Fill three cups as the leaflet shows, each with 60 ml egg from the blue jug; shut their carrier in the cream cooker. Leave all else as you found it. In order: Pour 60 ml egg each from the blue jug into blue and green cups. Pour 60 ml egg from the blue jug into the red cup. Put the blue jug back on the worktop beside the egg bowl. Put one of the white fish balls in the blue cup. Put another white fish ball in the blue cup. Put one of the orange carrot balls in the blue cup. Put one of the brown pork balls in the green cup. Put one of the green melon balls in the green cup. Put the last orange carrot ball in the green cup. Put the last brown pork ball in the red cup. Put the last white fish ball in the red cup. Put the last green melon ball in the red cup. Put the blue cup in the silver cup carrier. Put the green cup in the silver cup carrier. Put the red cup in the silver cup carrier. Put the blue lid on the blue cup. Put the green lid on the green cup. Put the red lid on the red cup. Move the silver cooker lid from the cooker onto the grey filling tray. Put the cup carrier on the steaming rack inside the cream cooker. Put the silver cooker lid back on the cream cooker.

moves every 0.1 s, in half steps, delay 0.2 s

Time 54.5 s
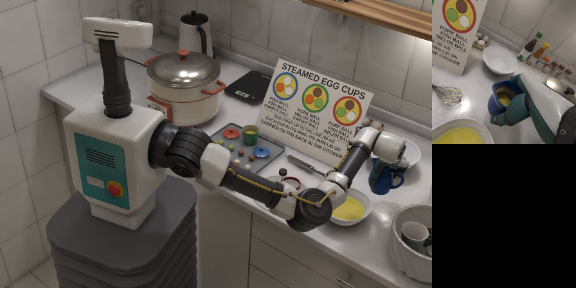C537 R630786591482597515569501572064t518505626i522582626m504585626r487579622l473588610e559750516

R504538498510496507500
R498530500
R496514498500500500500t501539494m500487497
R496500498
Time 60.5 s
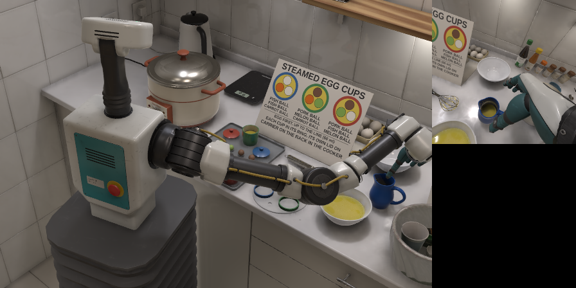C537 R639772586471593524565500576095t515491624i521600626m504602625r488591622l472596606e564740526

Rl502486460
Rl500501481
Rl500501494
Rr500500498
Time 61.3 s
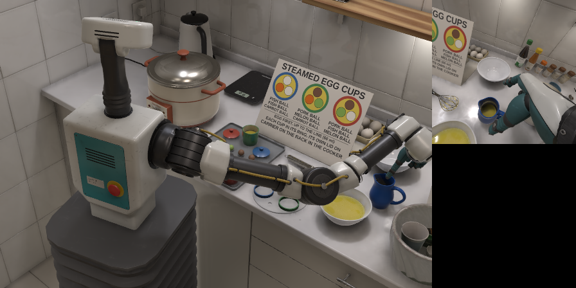C537 R639772586471593524565500576096t515488623i523602625m506606625r490540569l479539561e564740526

Rr500501499
hold
hold
hold
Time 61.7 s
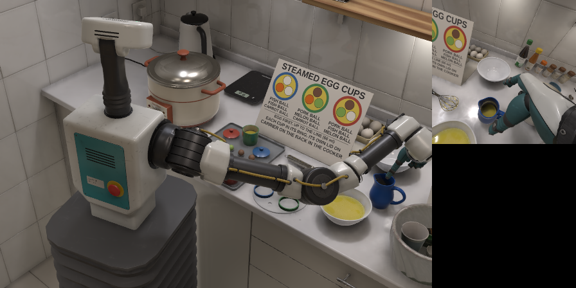C537 R639772586471593524565500576096t515488623i523602625m506606625r490540567l478539560e564740526

hold
hold
hold
hold
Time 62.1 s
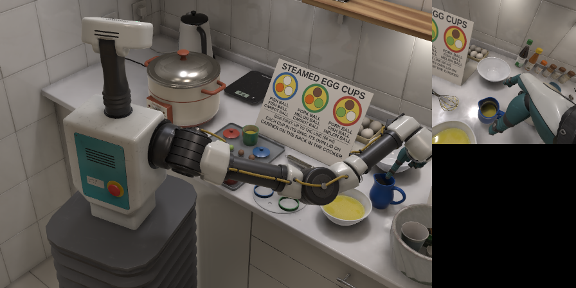C537 R639772586471593524565500576096t515488623i523603625m506606625r490540566l478539560e564740526

B500504500
B499513500
B499524500
B498535500
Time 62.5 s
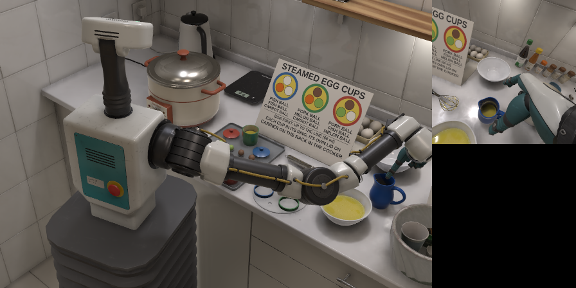C537 R639772586471593524565500576096t515488623i523603625m506606625r490540566l478539560e563740526

B498544500
B497552500
R492494495 B497558500
B496564501
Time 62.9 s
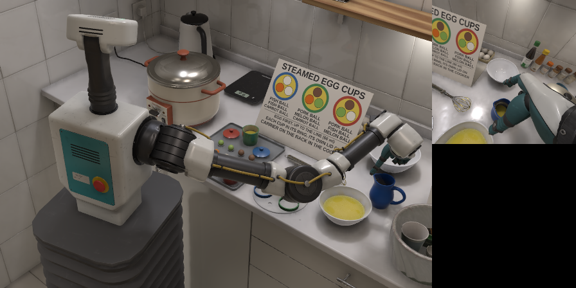C537 R626772592471593524565500576096t515488623i523603625m506606625r490540566l478539560e550740531

R494496498 B496565501
B497566500
B497564500
B497561500
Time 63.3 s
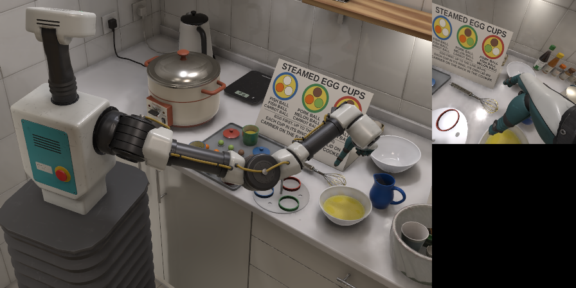C537 R600772602471593524565500576096t515488623i523603625m506606625r490540566l478539560e525740542

B497557500
B497551500
B497542501
B498533500
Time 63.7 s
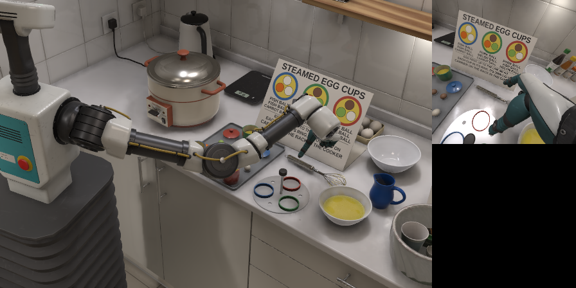C537 R575771612471593524565500576096t515488623i523603625m506606625r490540566l478539560e500740552

B499523500
B499512500
hold
hold
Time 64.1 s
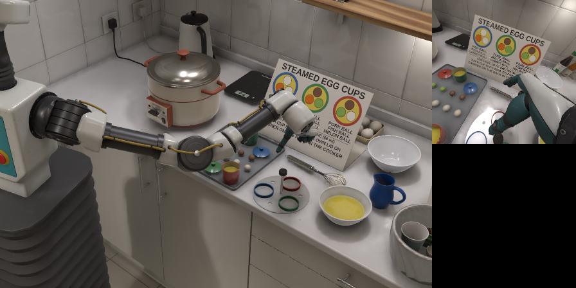C537 R561771618472593524565500576096t515488623i523603625m506606625r490540566l478539560e486740558

hold
hold
hold
hold
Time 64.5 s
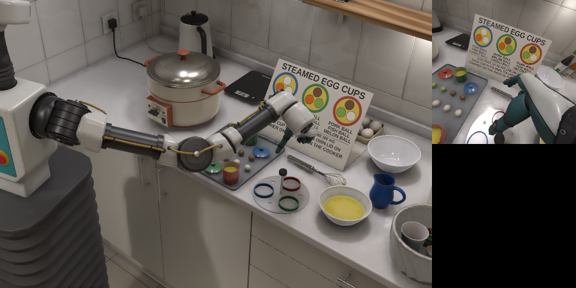C537 R561772618471593524565500576096t515488623i523604625m506606625r490540566l478539560e486740558

hold
hold
hold
hold
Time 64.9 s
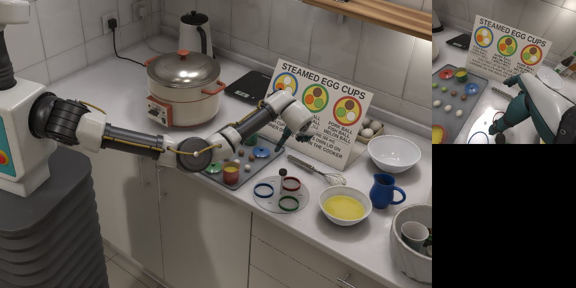C537 R561771618472593524565500576096t515488623i523604625m506606625r490540566l478539560e486740558

hold
hold
hold
hold
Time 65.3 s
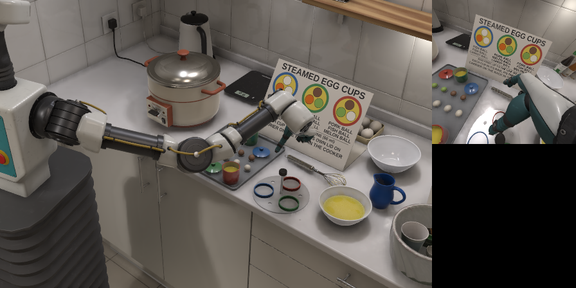C537 R561772618471593524565500576096t515488623i523604625m506606625r490540566l478539560e486740558

hold
hold
hold
hold
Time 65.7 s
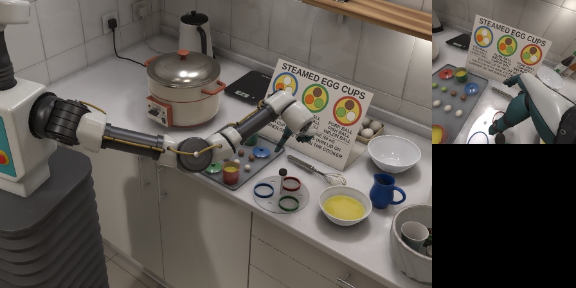C537 R561772618471593524565500576096t515488623i523604625m506606625r490540566l478539560e486740558

hold
hold
hold
hold
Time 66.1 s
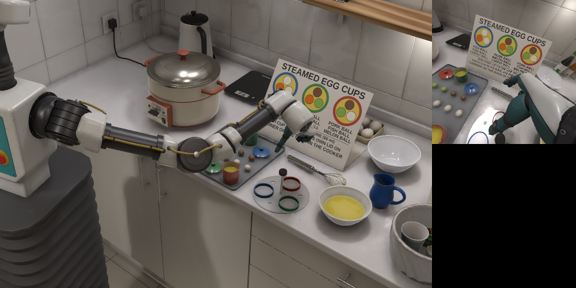C537 R561772618471593524565500576096t515488623i523604625m506606625r490540566l478539560e486740558

hold
hold
hold
hold
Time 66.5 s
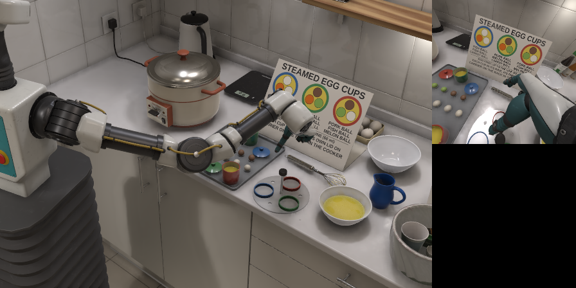C537 R561772618471593524565500576096t515488623i523604625m506606625r490540566l478539560e486740558

hold
hold
hold
hold
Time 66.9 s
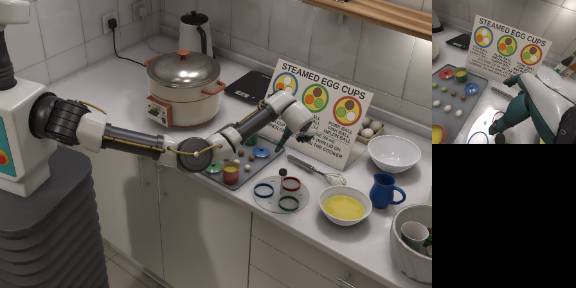C537 R561772618471593524565500576096t515488623i523604625m506606625r490540566l478539560e486740558

hold
R475502510496500496500t500515502i500490501m500490500
R450510525493500491500t500517502i500488501m500488500
R427520537491500489500i500489500m500489500
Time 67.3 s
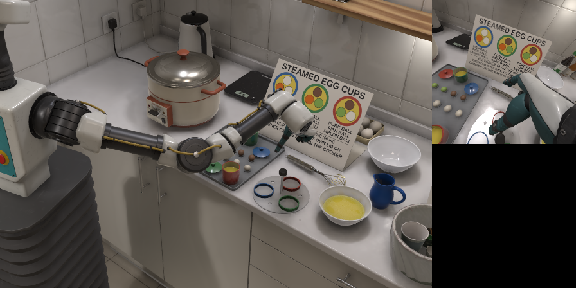C537 R561772618471593524565500576096t515488623i523604625m506606625r490540566l478539560e486740558

R417522546489500487500t500509499i501492499m500488500
R406526552487500485500t500509500i501491500m500488500
R404528554487500485500t500512500i500490500m500488500
R404530556487498485500t500511500i500489500m500488500
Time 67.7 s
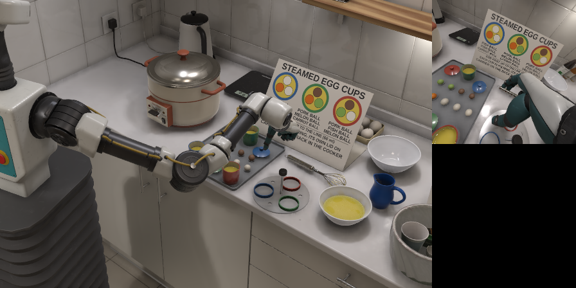C537 R548776625479596517565501576069t515506625i523589626m506591626r490540566l478539560e482746547

R406530558487498485500t500509500i500489500m500488500
R408528556487498485500t500502500i500495500m500494500
R412526550487500485500t500503500i500495500m500496500
R427520541489500487500i500497499m500498499
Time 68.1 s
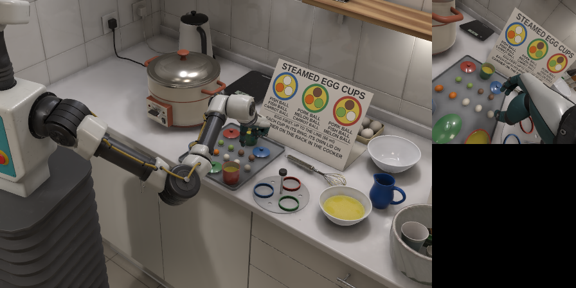C537 R528783636490599508565500576041t515519625i524575626m506574626r490540566l478539560e475760550

R448514528493500491500t501510498i499493499m500494498r500500498l501500498
R473506514t501503499i500498499m500498499r500500499l501500500
R490500503t500499500i500501500m500501501
Rr500500501
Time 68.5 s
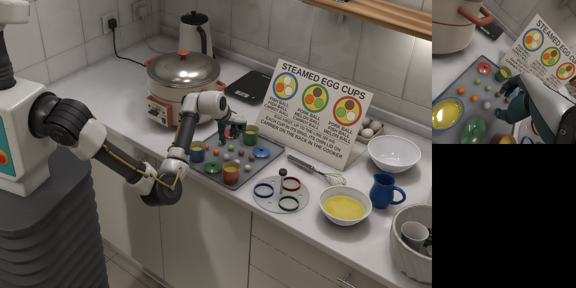C537 R513788645499600501565500576031t515524624i524569625m506569625r490540566l479539559e462775564

hold
R498496500
hold
hold
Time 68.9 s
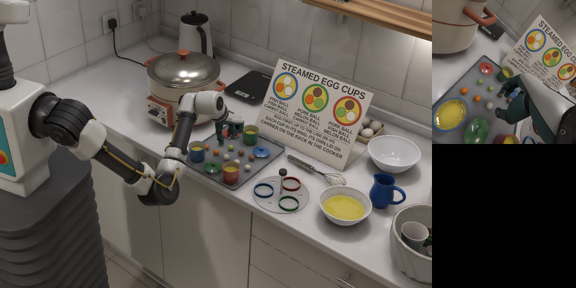C537 R512789645500600500565500576032t515523624i524570625m506570625r490540566l479539560e460776565

R500498500
R502498500
hold
hold
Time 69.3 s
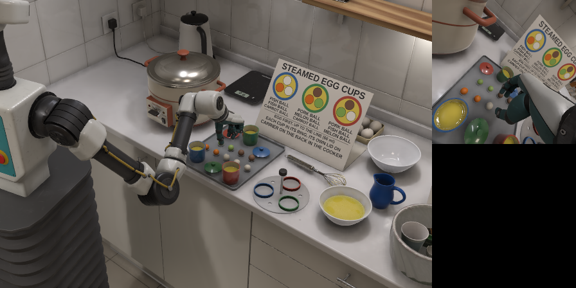C537 R512789646500600500565500576032t515523624i524570625m506570625r490540566l479539560e461776565

hold
R496518500498500498500
R496542500
R494564500
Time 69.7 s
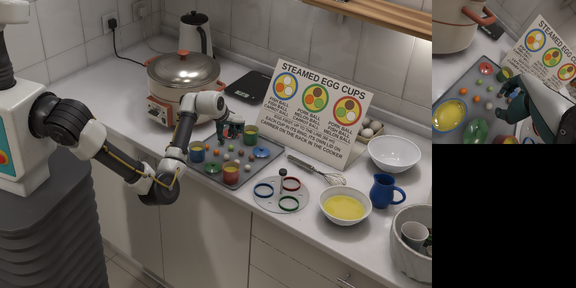C537 R513789646500600500565500576032t515523624i524570625m506570625r490540566l479539560e461776565

R496570498
R496564498
R498546498
R498520500
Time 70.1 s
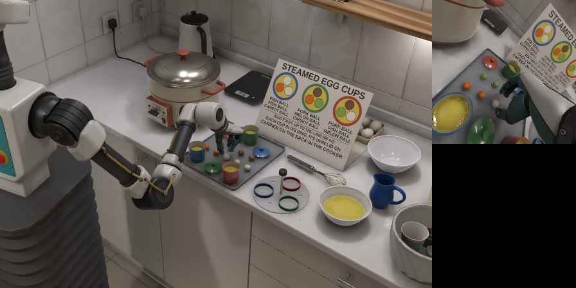C537 R513801645500600499565500576032t515523624i524570625m506570625r490540566l479539560e456780564

hold
hold
hold
Rt500511500i500490500m500495500
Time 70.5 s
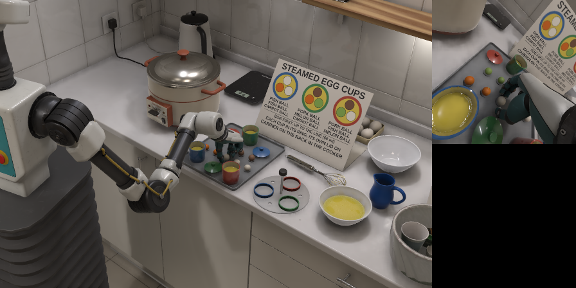C537 R513808645500600499565500576032t515523624i524570625m506570625r490540566l479539560e454782563

hold
Rt500505500i500496500m500494500
Rt500499500m500495500
Rt500501500i500499500m500499500
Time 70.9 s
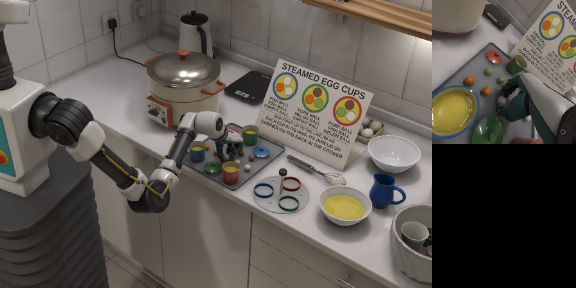C537 R513808645500600499565500576019t515530625i524563625m506566626r490540566l479539560e453782563

Rt501508498i499495499m500498498r500500499l500500499
Rt501514496i499493498m500496497r500500497l500500497
hold
R498484500i499493498m500496499r500500497l501500497
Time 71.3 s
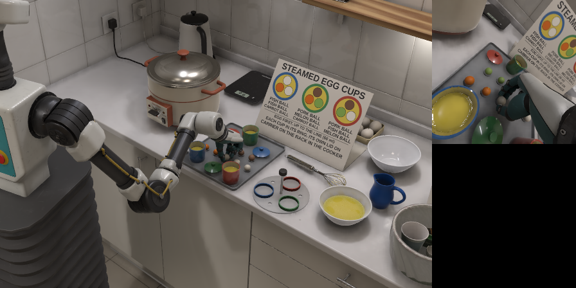C537 R513808645500600499565500576017t515531625i524563625m506563625r490540566l479539560e453782563

R498460500r500500497
R492430501m500495499r500500497l501501498
R484412501t502511497r500500497l500500498
R462416503
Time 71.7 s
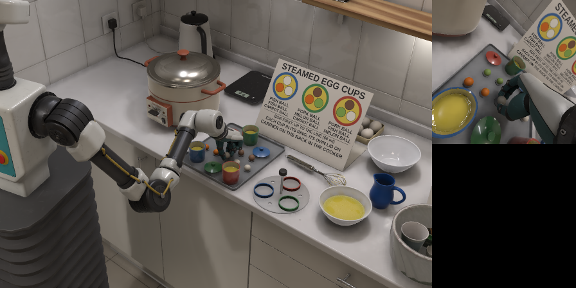C537 R513804645500600500565500576015t514533624i524562625m506563625r490540562l479539556e455781563

R427444509500498500500t502513496i499492498m499495498r500501497l500500498
R407474512t502515495i499491497m499494497l500501498
R403494511t502516495r500501498l500501498
R423510509i498490497m500494498r500501498
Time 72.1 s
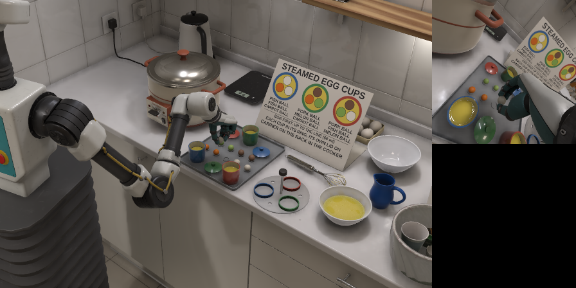C537 R504789646501600500564499576015t515533624i524562625m506562625r490540559l479540554e455780567

R453528507l500501499
R480530501r499501499
R494514500500500502500
hold
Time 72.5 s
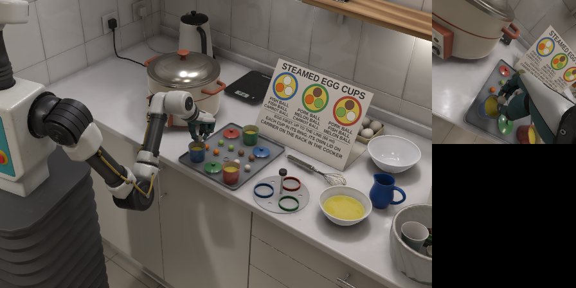C537 R489791648501600500564500577014t515533624i524562625m506561625r490541556l478541551e440788572

hold
hold
Rt501508498i499495499m500497499
Rt500501500i500499500m500499500
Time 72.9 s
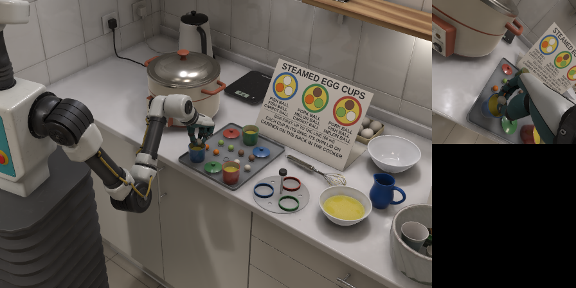C537 R488793648500600500564500577014t515533624i524562625m506561625r490542556l478542551e439788572

Rt500498500i500502500m500502500
Rt500496500i500504500m500504500
Rt500492500i500508500m500509500r500499502l500499501
Ri499507499r501497503l500499504
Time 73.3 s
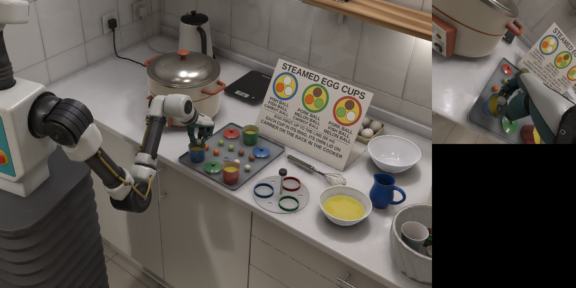C537 R488793648500600500564500577017t515531624i525563626m506562625r490542556l478542551e439788572

Ri499504499m500504500r500499506l500499503
Ri500501500r500500504l501499505
R502488498r500500503
R512472495i500499500r500500502l501499504
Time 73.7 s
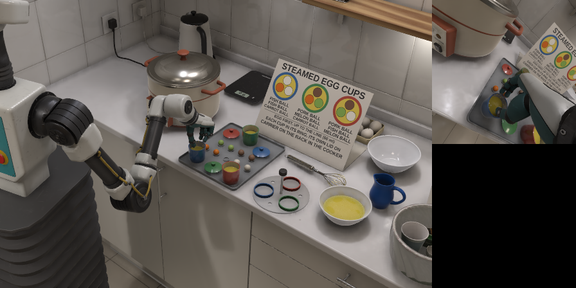C537 R488793648500600500564500577032t514524624i524571625m506571625r490540560l478540554e439788572

R535468488r500500502l500500502
R563478480m501500500r500500502
R584490474r500500502l500500501
R594496470
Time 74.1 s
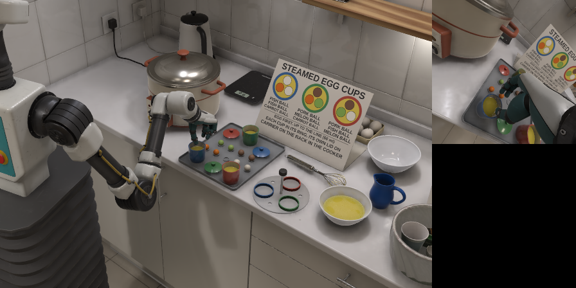C537 R492790647500600500564500577032t514523624i524570625m506571625r490540564l479539559e445786570

R592500470
R584504472
R564514478
R533526488
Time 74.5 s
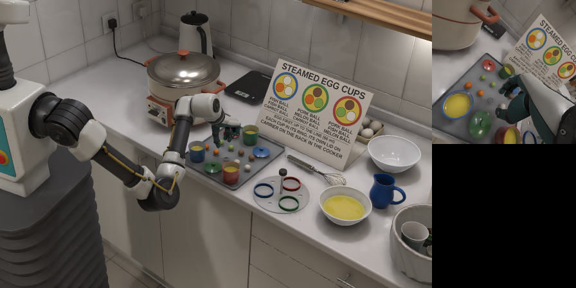C537 R512789641499600499564501577032t514523624i524570625m507571625r490540565l478539560e462775559

R510526497
R500512500
hold
R498498500
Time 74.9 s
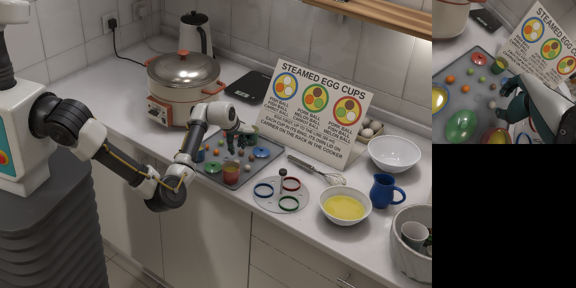C537 R521794638499600500564501577032t514523624i524570625m507571625r490540565l478539560e466772555

hold
R498506500
R498520500
R498536498498502498500
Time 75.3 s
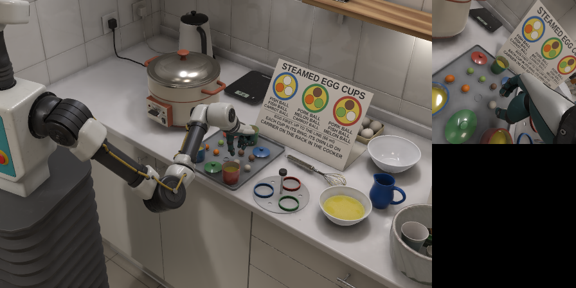C537 R521795638500600500564500577032t514523624i524570625m507571625r490540565l478539560e466772555

R496544498
R496544500
R498536500
R498522498
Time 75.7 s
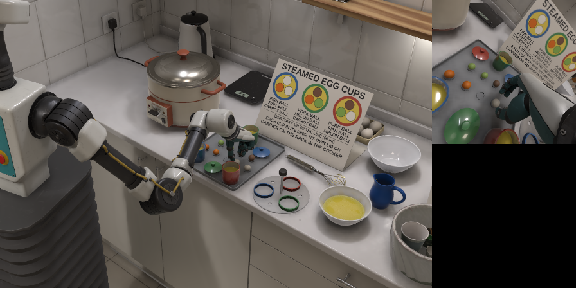C537 R521802638500600499565500576032t514523624i524570625m507571625r490540565l478539560e463775555

hold
R498498500
hold
hold
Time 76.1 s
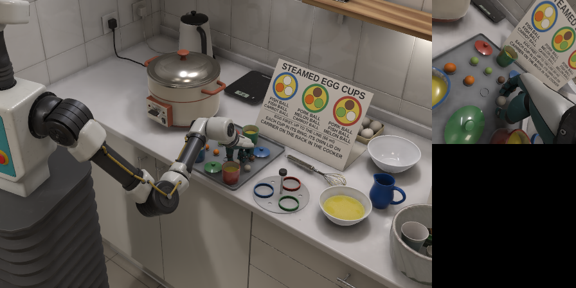C537 R521808638501600499565500576032t514523624i524570625m507571625r490540565l478539560e460777555

Rt501510500i500490500m500489500
Rt501505499i500499500m500499500
Rt500504500i500497500m500497500
Rt500503500i500495500m500495500
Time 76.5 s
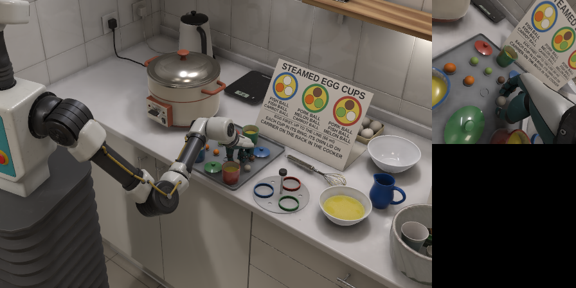C537 R521808638501600499565500576027t515525625i524568625m507568625r490540565l478539560e460777555

Ri500496500m500495500
Rt500504500i500496500m500496500
Rt500505498i499498499m499499499l501500499
Rt501512496i499495498m499496498r500501498l501500497
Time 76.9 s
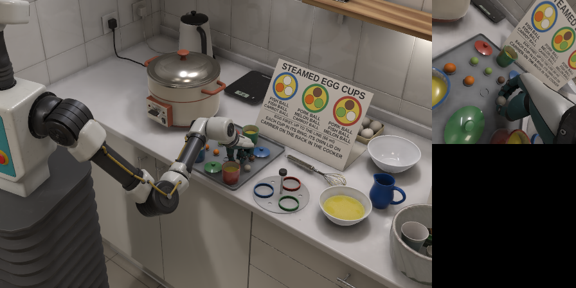C537 R521808638501600499565500576018t515530625i524563626m507562625r490540565l478539560e460777555

Rt502517494i499492497m499493496r500500497
Rt502515495m500493497r500500497l501500497
R498484500i498491497r500500497
R498460500r500500497l500500498
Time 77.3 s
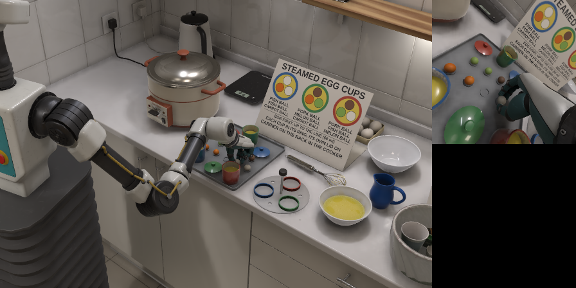C537 R521808638501600499565500576015t515533624i524563625m506561625r490540564l479539557e460777555

R496434500t501514496r500500497l500500498
R492414501500496500500r500500497l500500498
R482418505500488500500
R465442508500480500500t501513496i499492498m500495498r500501498l500501498
